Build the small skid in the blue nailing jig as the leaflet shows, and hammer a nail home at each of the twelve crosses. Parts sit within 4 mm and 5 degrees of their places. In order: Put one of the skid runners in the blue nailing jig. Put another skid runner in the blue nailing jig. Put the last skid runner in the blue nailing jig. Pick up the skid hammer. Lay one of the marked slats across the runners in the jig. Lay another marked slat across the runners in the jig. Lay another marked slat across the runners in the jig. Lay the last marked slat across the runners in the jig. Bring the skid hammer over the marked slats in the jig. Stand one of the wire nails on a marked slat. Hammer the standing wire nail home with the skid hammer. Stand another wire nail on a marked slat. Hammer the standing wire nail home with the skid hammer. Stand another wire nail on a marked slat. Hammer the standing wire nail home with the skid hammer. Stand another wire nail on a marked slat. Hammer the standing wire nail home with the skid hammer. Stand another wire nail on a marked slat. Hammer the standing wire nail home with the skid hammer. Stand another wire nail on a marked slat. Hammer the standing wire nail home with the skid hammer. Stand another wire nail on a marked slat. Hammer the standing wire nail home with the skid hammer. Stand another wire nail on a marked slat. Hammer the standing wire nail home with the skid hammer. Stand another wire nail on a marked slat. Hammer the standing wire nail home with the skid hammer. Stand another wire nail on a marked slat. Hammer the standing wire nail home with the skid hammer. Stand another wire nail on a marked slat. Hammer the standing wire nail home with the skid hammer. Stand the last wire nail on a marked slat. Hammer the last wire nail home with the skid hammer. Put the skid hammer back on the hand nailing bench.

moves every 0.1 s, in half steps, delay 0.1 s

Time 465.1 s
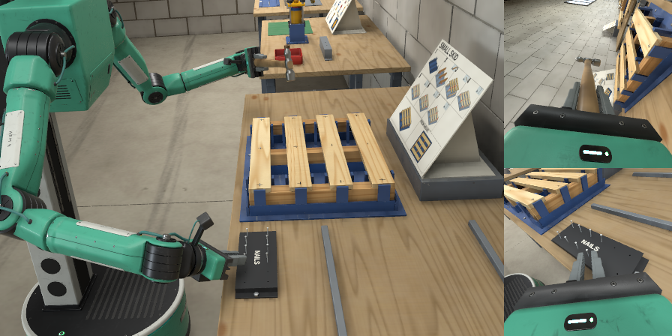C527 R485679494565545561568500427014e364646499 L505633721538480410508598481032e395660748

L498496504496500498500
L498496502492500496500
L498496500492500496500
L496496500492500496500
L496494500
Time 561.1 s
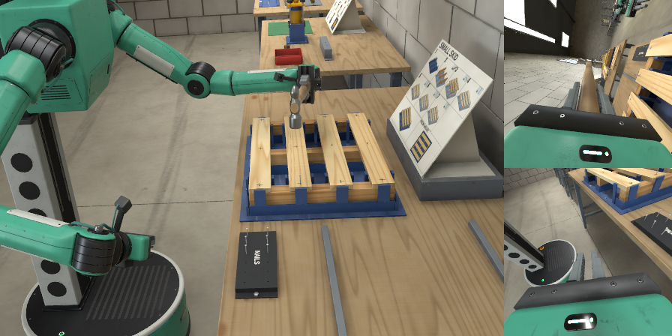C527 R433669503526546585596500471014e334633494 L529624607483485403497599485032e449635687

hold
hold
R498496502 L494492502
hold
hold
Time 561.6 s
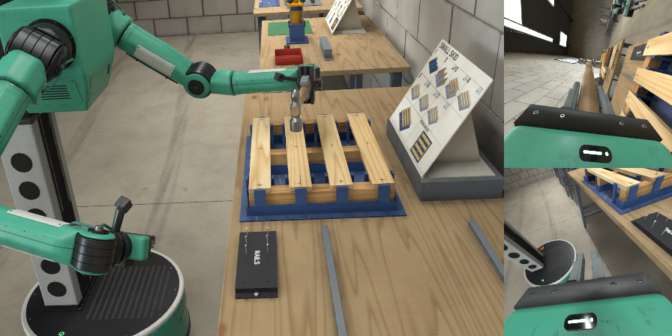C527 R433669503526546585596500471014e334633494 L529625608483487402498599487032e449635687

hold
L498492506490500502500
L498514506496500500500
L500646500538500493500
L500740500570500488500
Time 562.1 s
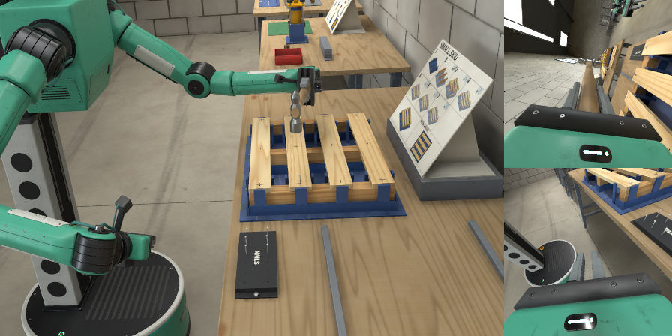C527 R433669503526546585596500471014e334633494 L530629608483490402499599490032e449635687

L498556504516500498500
L496338504454500509500
L496466502500500500500e502500510
L496654502554500489500
L498554508514500500500
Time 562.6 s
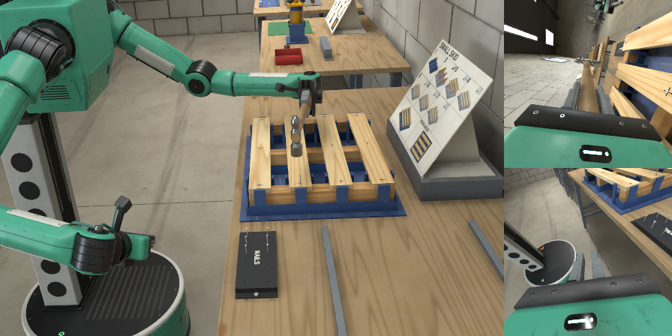C527 R433669503526546585596500471014e334633494 L529645607483507402502600507032e450634687

L500340508456500509500
L498468502502498500500
L496658500556500488500
L496556506516500500500e506494506
R502498502 L498342506456500509500e498504502
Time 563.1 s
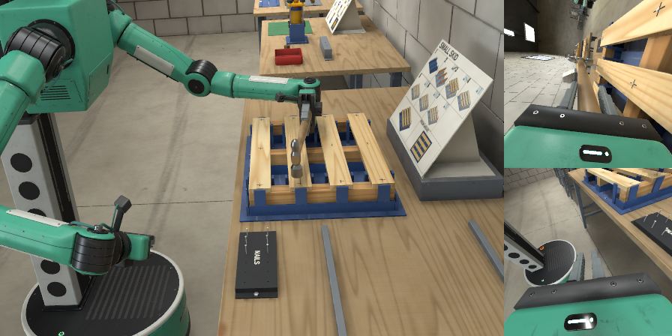C527 R433669503526546585596500471014e334633494 L530653607483515403503599514043e450633687

L496470502500500500500e502498506
L496658500552500489500e514480498
L496556506516500500500
L498316508448500509500
L496312510450500509500
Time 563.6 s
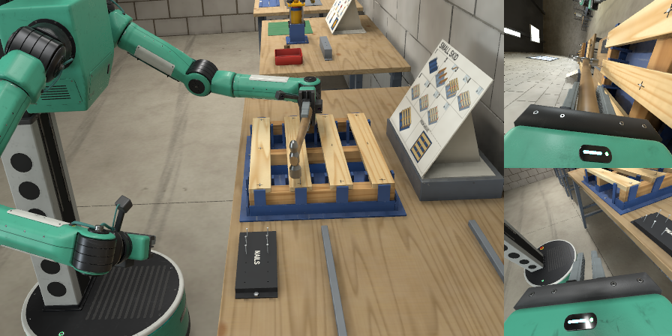C527 R433669503526546585596500471014e334633494 L530642607483505402501600505035e450633688

L494410508
hold
hold
L506496500492500502500
L510520498496500502500
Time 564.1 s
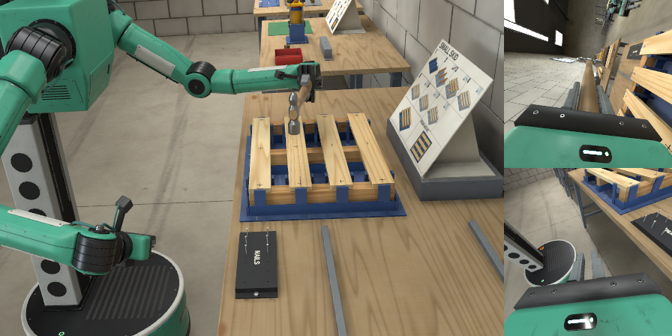C527 R433669503526546585596500471014e334633494 L530625608483491402498600491032e449634687

L504650494538500491500
L496742498570500484500
L496554506514500498500e502496506
L496342506458500511500e496508508
L496466502506500500500
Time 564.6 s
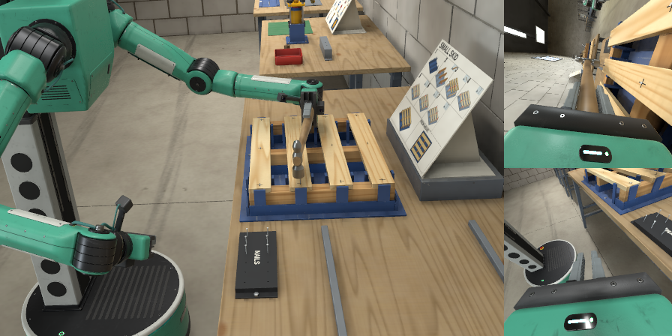C527 R433669503526546585596500471014e334633494 L531643607483502401500600502034e451631686

L492658502558500486500
L494556506518500500500
L500314508448500511500e496506498
L498308508452500509500
L494408506478502503500
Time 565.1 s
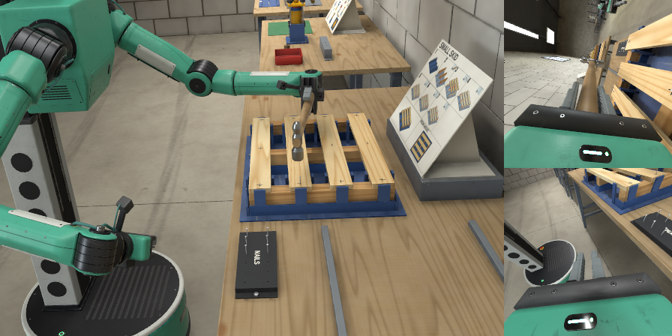C527 R434669503526546585596500471014e334633494 L531629607483493402498600493032e450633687

hold
hold
L498496504494500500500
hold
L494492502
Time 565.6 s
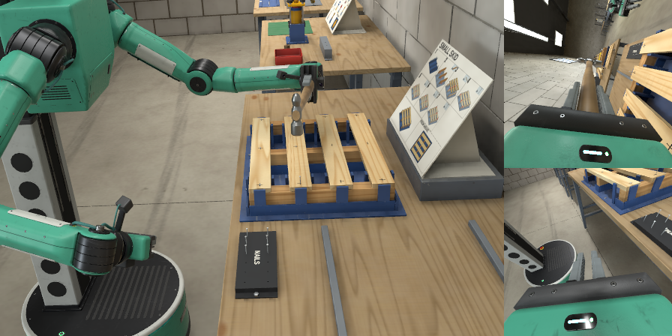C527 R433669503526546585596500471014e334633494 L531625608482491402498600491032e451632687

L494494500490500502500
L494578496516498498500
L494728492564498486500
L494670500548500491500
L496398504466502507500e498498502
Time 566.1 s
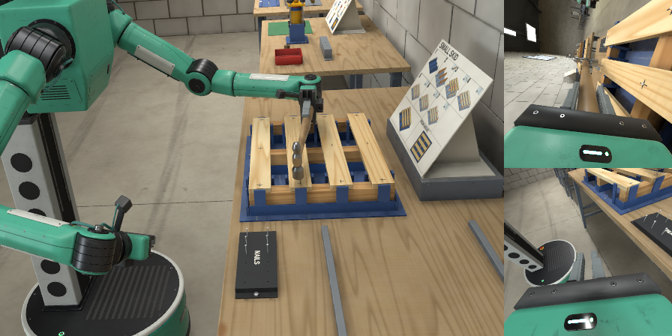C527 R433669503526546585596500471014e334633494 L530652606483517403504599517042e451633687

L496372504466500509500e498504508
L494590502536500493500
L494636504544500493500
L500402506470500505500
L500374502468500507500
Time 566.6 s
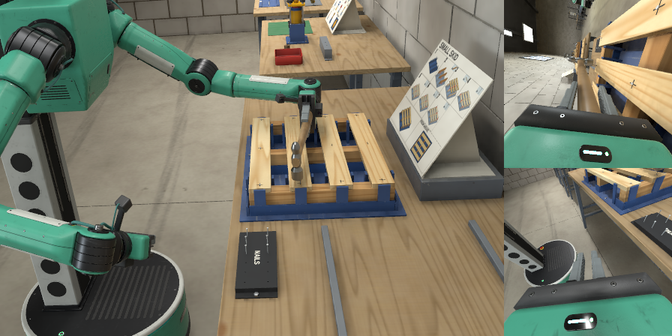C527 R433669503526546585596500471014e334633494 L530649606483511402502599511034e451633687

L494590500536500493500
L492636502542500493500
L498402508468500505500e500500504
L502288510440500512500e500500502
L498356512462502507500e502494496
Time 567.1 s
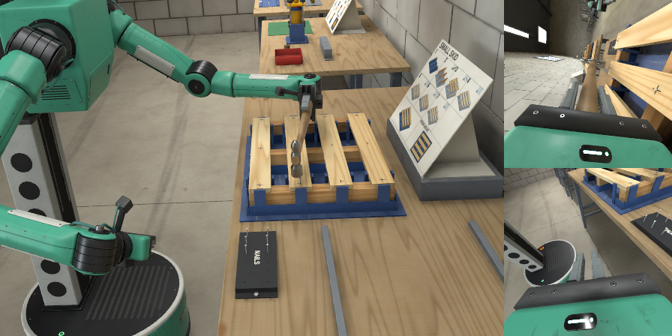C527 R433669503526546585596500471014e334633494 L530635606483499401500600499035e450634687

L494456506e502494492
Le500496494
hold
hold
L496492504494500500500
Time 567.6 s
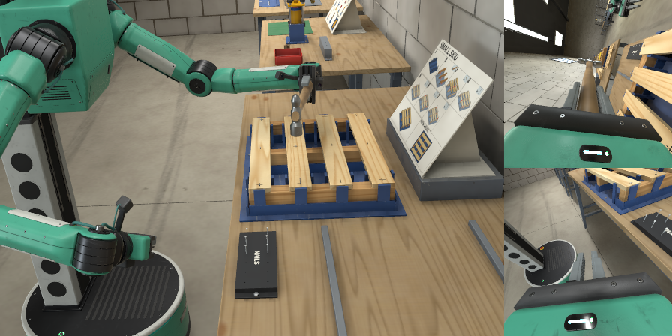C527 R433669503526546585596500471014e334633494 L530625607483491402498600492032e450633687

L496576500520498495500
L496728494566498486500
L496672500548500491500
L498400506466500507500
L498372508466500509500
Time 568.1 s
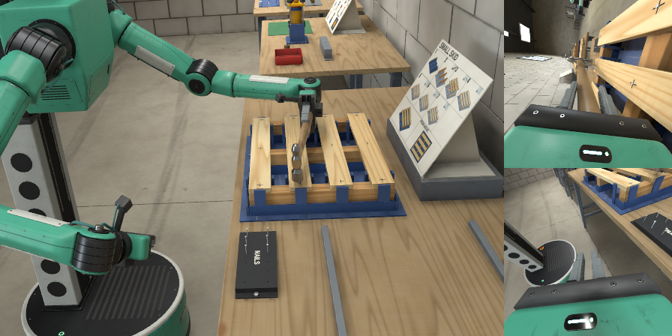C527 R433669503526546585596500471014e334633494 L530649606483514402503599513035e451633687

L494588502534500493500
L494636502542500493500
L500404506468500507500e504496504
L502372508468500507500e502496512
L494590502536500491500
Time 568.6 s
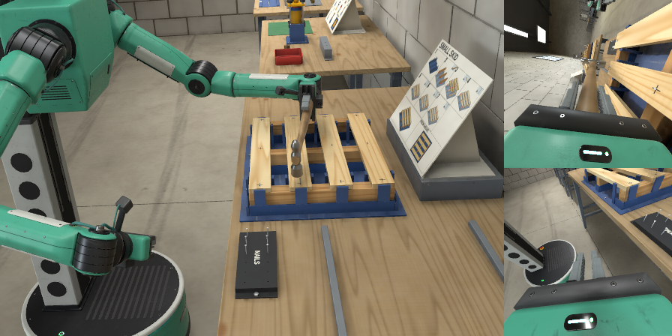C527 R433669503526546585596500471014e334633494 L530637606483502401500600502033e450634687

L492636502544500493500
L500404508470500507500
L502372506468500507500
L494590498536500491500
L492638500542500493500
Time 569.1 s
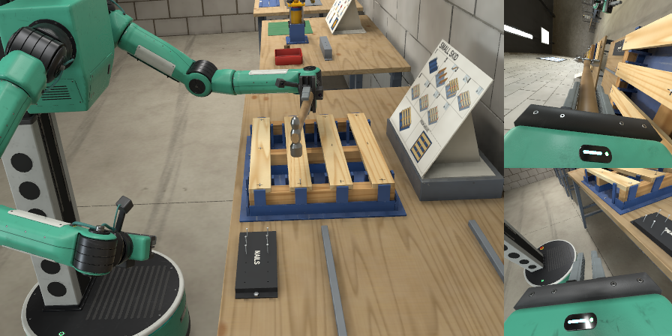C527 R433669503526546585596500471014e334633494 L530639606483507402502600507031e450634687

L498402508468500507500e502498504
L502288512440500512500e502496502
L498356512462502505500e504492496
L494458508486500502500e504498494
Le502500496
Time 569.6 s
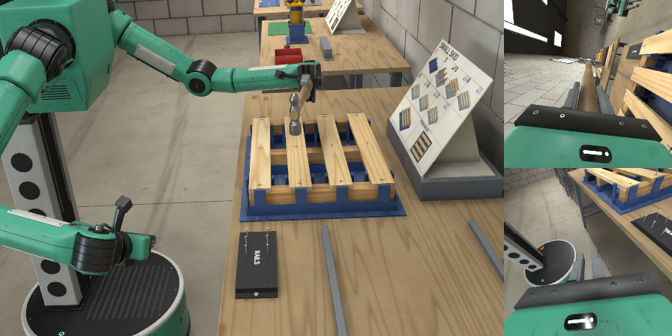C527 R433669503526546585596500471014e334633494 L530625607482492402499600492032e450633688

hold
L498494502
L500494500
L500578494520500495500
L496728488568500486500
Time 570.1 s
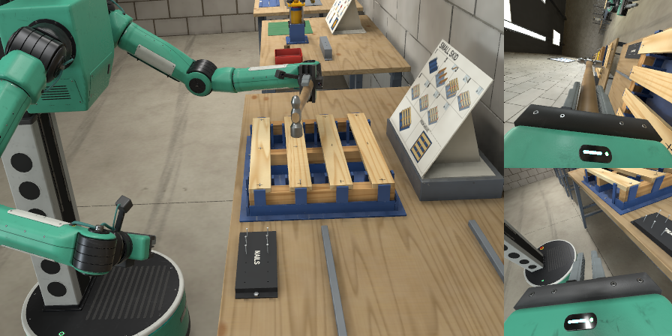C527 R433669503526546585596500471014e334633494 L531626607483495402499600495032e450633688

L494672496550500491500
L498400508466500509500
L498372508464500509500
L494588500534500493500
L492636500542500493500
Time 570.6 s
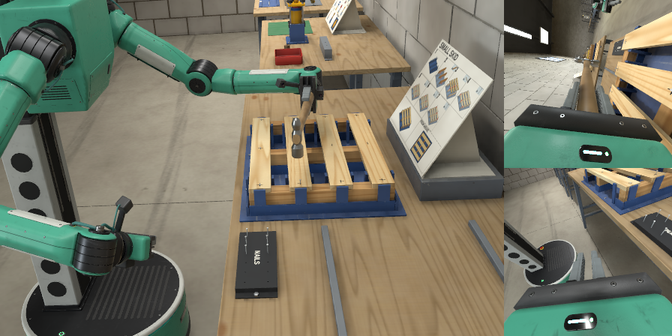C527 R433669503526546585596500471014e334633494 L530639606483508402502600508031e451633687

L500402508470500507500e502498506
L500374508468500507500e502498512
L494586500534500491500
L490636500542500493500
L498404508470500507500
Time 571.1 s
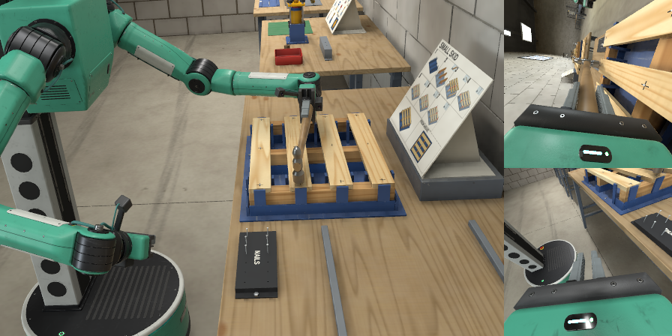C527 R433669503526546585596500471014e334633494 L529652605483520403504598520041e451633688

L502292514442500512500
L500356514462502505500
L496458508
L498496504496500502500
L498494502
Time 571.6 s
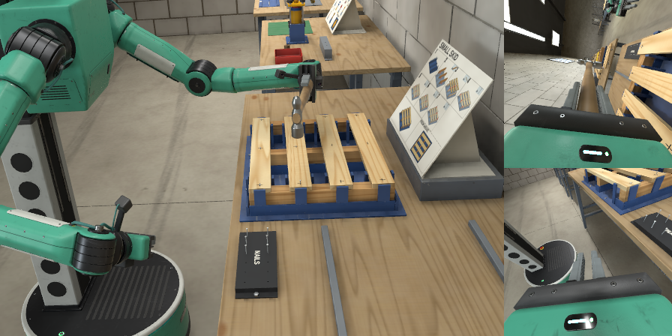C527 R433669503526546585596500471014e334633494 L530625607482494402499600494032e450633686

hold
hold
hold
L498496502
hold
hold
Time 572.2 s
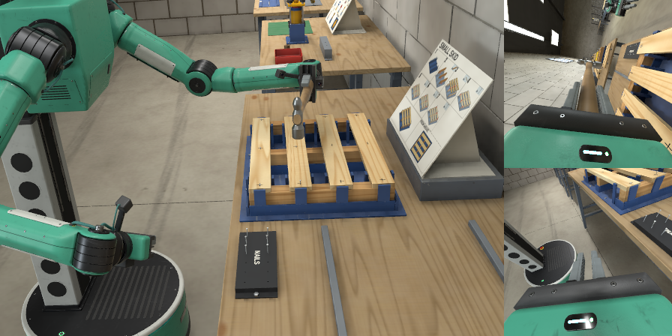C527 R433669503526546585596500471014e334633494 L530625607483495402499600495032e450633687

hold
L490494502
L488520500502500498500
L490652492544498491500
L494742490570498486500e506492506
L496556502512500500500e504496508
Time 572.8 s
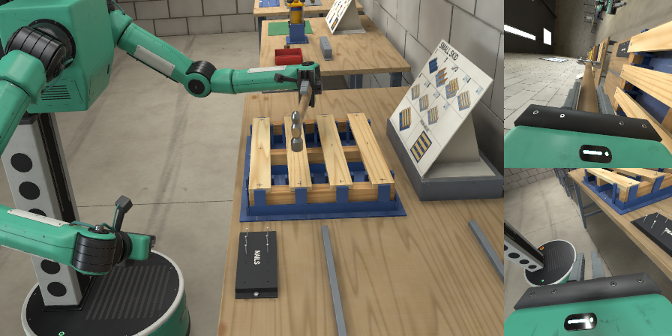C527 R433669503526546585596500471014e334633494 L529638606483509402502600509032e450634687

L498344514456500511500e502502504
L500462506502500500500e506494506
L494652496554500489500e508486494
L496552504514500500500
L502338514454500507500
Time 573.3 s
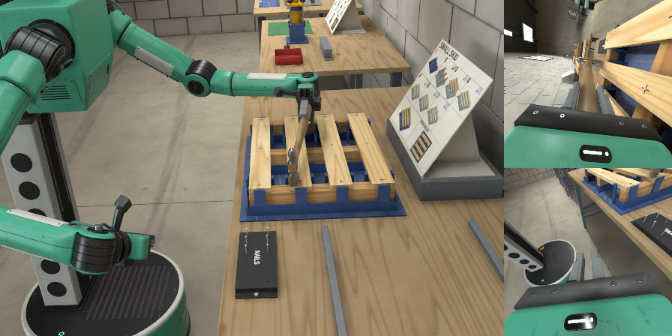C527 R433669503526546585596500471014e334633494 L528652605483521404504598521039e450634688

L500466506500500498500
L494656494554500489500
L494554502514500500500e504496504
L500314512448500509500e502498504
L500306516454500507500e502498500
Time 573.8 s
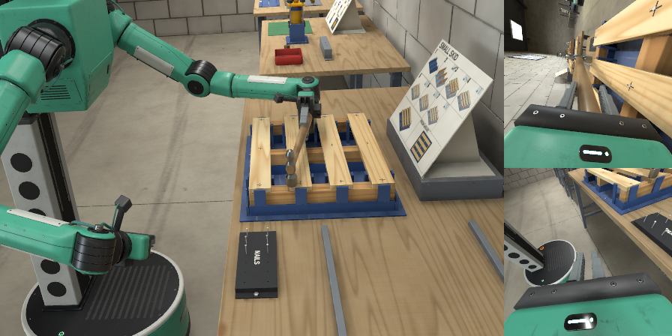C527 R433669503526546585596500471014e334633494 L529649605483517403503599517033e450634688

L494408510478502503500
hold
hold
L498494504492500500500
hold
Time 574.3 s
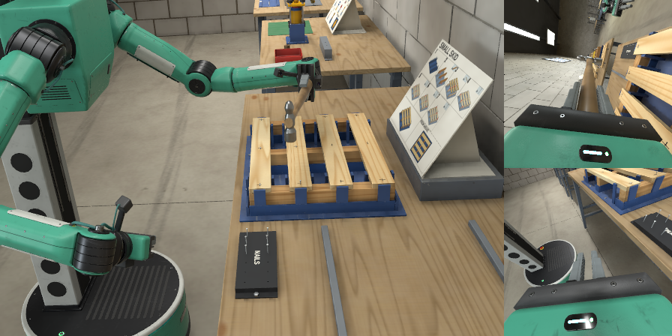C527 R433669503526546585596500471014e334633494 L529625607482498402500600498032e450634688

L504492502490500502500
L520492499490500504500
L520576491518498498500
L502730486566498486500
L490674498550498489500
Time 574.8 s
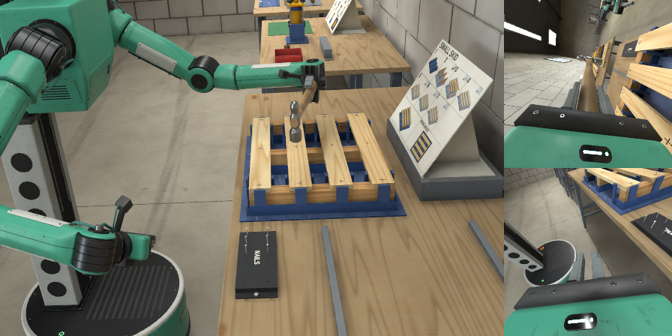C527 R433669503526546585596500471014e334633494 L533631606483502402500600502032e453629686

L494404510466500507500e502504506
L500376512464500509500e502498512
L492592502536500493500
L488640498544500493500
L498404508470500507500
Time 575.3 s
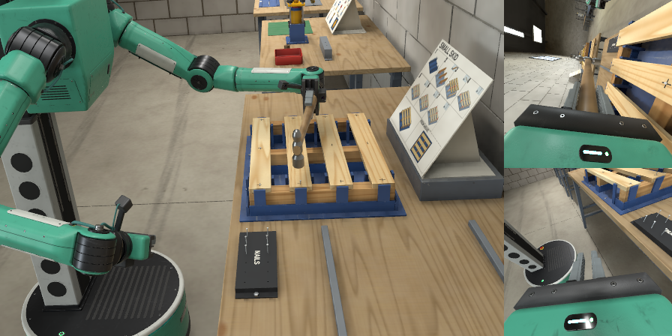C527 R433669503526546585596500471014e334633494 L532647605484518403504598518033e452630687

L504292516440500514500
L500362516468502507500
L494456508
L496494504498500500500
L498494502
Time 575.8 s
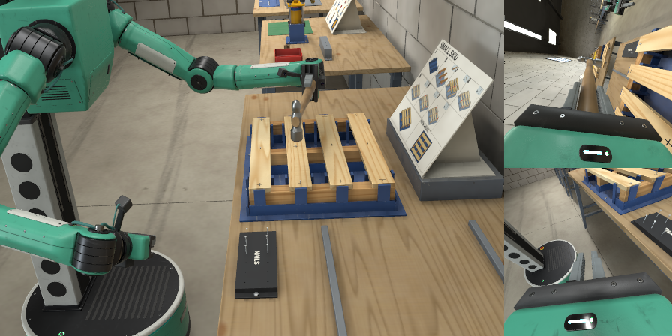C527 R433669503526546585596500471014e334633494 L532625607483498402498600498032e452630686

hold
L492578496518500496500
L488726490562500486500
L490670498544500491500e500498502
L498400508466500507500
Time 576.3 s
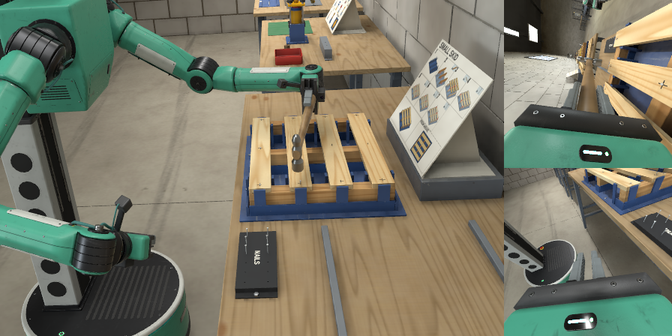C527 R433669503526546585596500471014e334633494 L531648605483521404504598521035e452631686

L500374510466500509500
L492590500534500493500
L490634498542500491500
L500402508470500507500
L500374508468500509500
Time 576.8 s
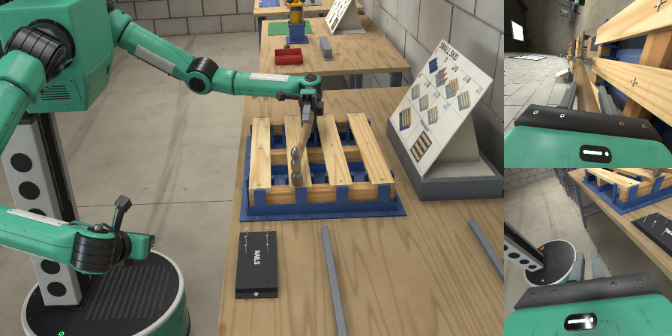C527 R433669503526546585596500471014e334633494 L530652605483522404505598521042e451631686

L492590500534500491500e504494506
L490638498542500491500
L500408510470500507500
L504290516440500514500
L498358514462500507500
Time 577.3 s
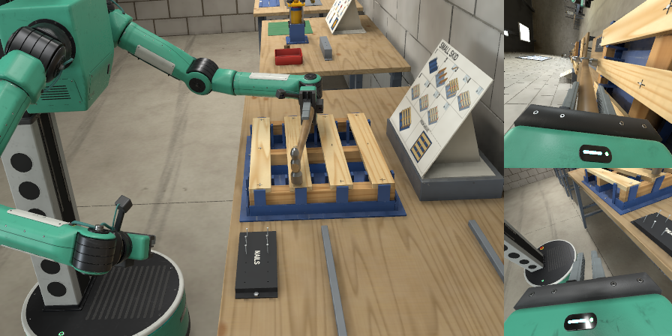C527 R433669503526546585596500471014e334633494 L531642605483511402502599511036e451632687

L494460508490500502500
hold
hold
L498494500
L498518496500500500500
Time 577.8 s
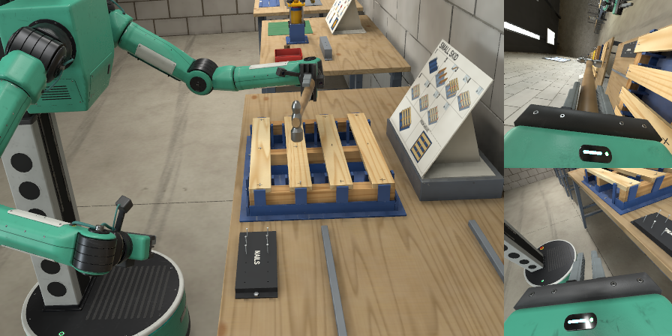C527 R433669503526546585596500471014e334633494 L531625607483499401499600499032e451632687

L494650486538500491500
L490742486568500484500e504494496
L494552502512500498500e502498506
L502346518460500511500
L500462512504500500500
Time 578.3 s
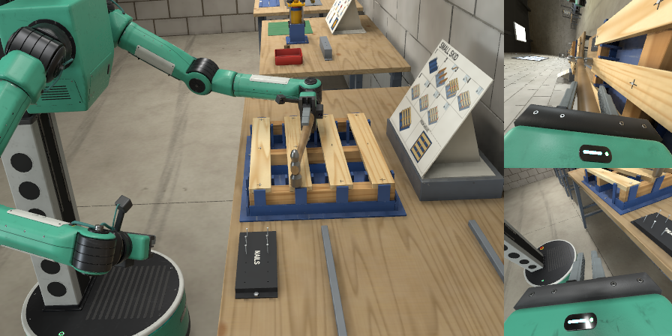C527 R433669503526546585596500471014e334633494 L530649604483515403503599515032e451632686

L490656498556500488500
L494556504516498500500
L502340514452500509500e502498506
L498464506496500500500e504494510
L490656496552500487500e506492496
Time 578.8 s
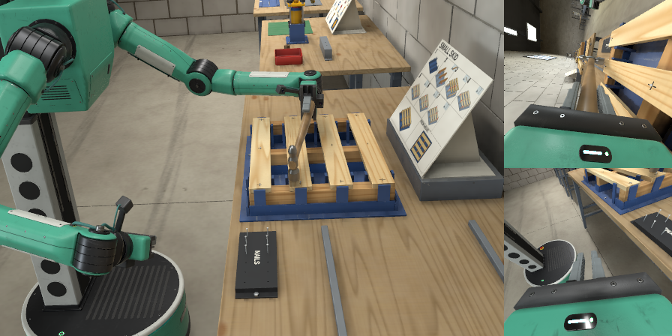C527 R433670503526546585596500471014e334633494 L531638606483508402500600508033e451632688

L494556506514500500500
L502340516454502509500
L498468506502500498500
L490654496556500486500
L494552506514500500500e500500504
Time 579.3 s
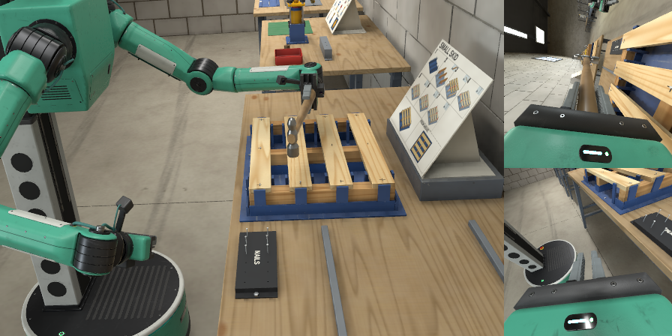C527 R433669503526546585596500471014e334633494 L531638606483513402503599513032e451632688

L504318518446500511500e502496504
L503312520450500509500e504496500
L496410512476502503500e504492494
L494492504e502498496
L500496502e500494496
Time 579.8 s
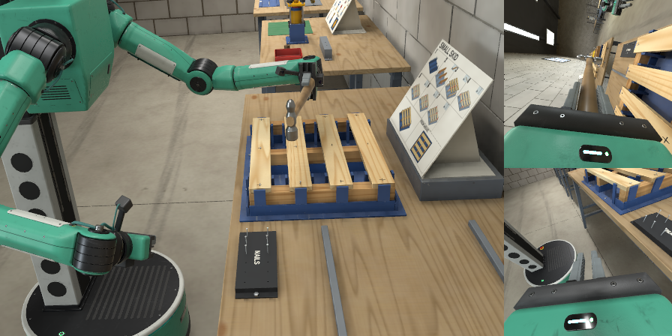C527 R433669503526546585596500471014e334633494 L531625608482499402500600499032e451632688

L498496502494500502500
L496494504492500502500
L502494500490500502500
L514494496490500502500
L514576488518498498500
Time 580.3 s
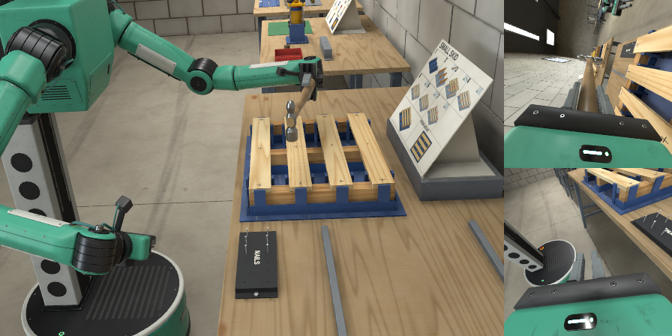C527 R433669503526546585596500471014e334633494 L531625608482498402499600498032e452631688

L501726480566498484500
L494672494548500489500
L494406512466500509500e502504508
L496376516466500511500e498508518
L492590504534500491500e504494500
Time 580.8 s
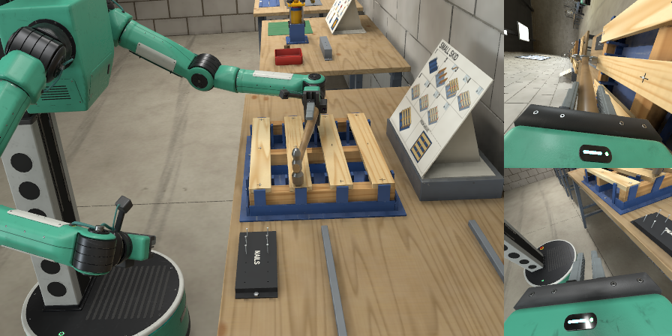C527 R433669503526546585596500471014e334633494 L533643605483511402501599511036e453628685

L490636498542500491500e502496492
L498404510470500507500e498504502
L503292520440500514500
L499358520462502507500
L494458510
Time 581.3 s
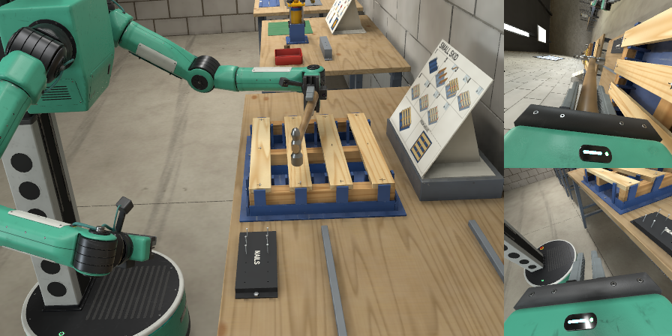C527 R433669503526546585596500471014e334633494 L533630607483501401500600501032e453630687

L496496502
hold
hold
L500492502492500502500
L502518498500500500500
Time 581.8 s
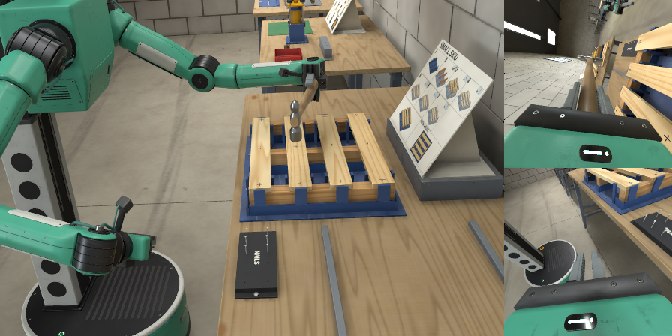C527 R433669503526546585596500471014e334633494 L533625607482498402499600498032e453629687

L498650486542498491500
L490742486570498482500
L494552504512500498500
L498346516456500513500e500504514
L498464508502500500500e504498518
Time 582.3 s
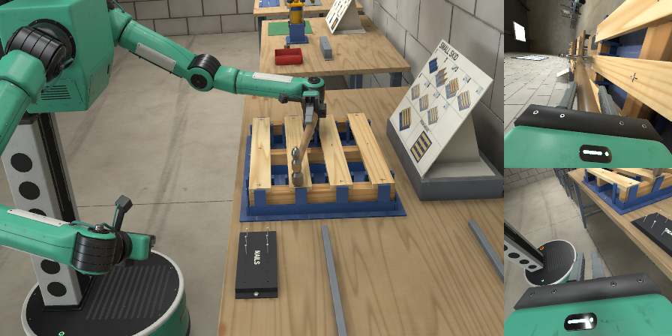C527 R433669503526546585596500471014e334633494 L533649605483515403503599515033e453628684

L488654498554500487500e504492496
L492554504516500498500
L502316516446500513500
L505312520456500511500
L496410514
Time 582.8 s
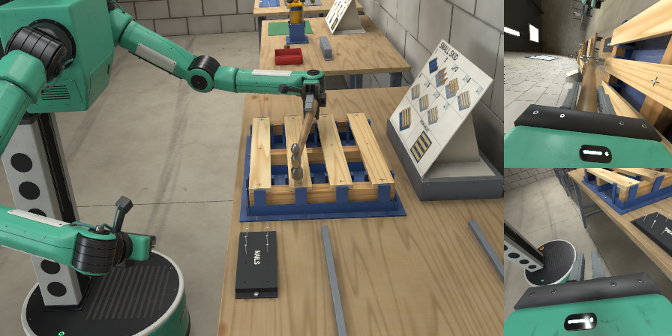C527 R433670503526546585596500471014e334633494 L533636607483505402500600505035e452630686

hold
hold
L498496502492500500500
hold
L498494500
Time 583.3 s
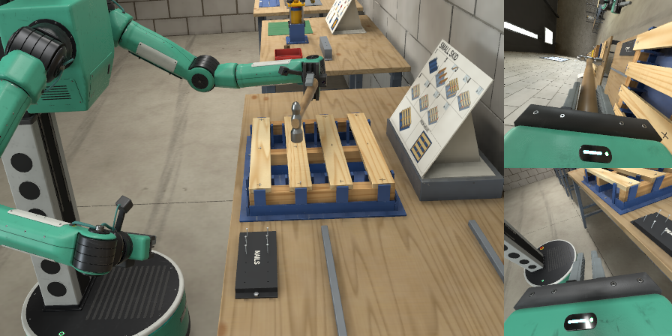C527 R433669503526546585596500471014e334633494 L533625608483500401499600500032e453629687

L502492500494500502500
L500576492520500497500
L492726484566500484500
L490670494548500489500
L496404512466500509500e500502508
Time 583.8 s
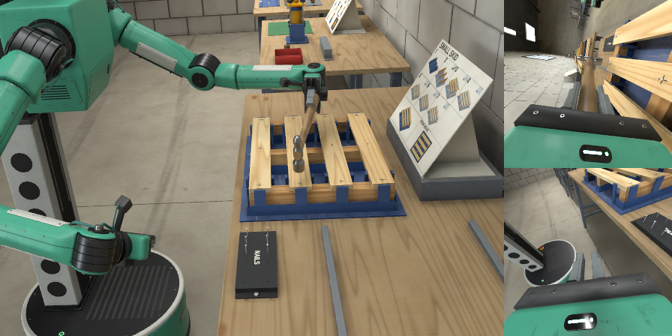C527 R433669503526546585596500471014e334633494 L533648605484523404505597523035e453628685

L500374514468500509500e502500518
L492590504536500491500
L490636498542500491500
L498406510470500507500
L505290520440500514500
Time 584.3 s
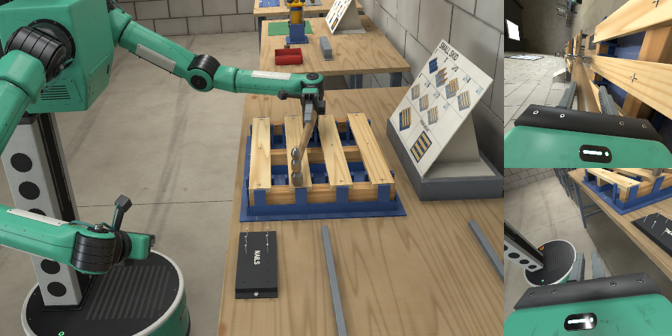C527 R433669503526546585596500471014e334633494 L532653606483524404505597524043e453629686

L501360520464500507500
L496454510486500502500
L498494504
hold
L498492502494500502500
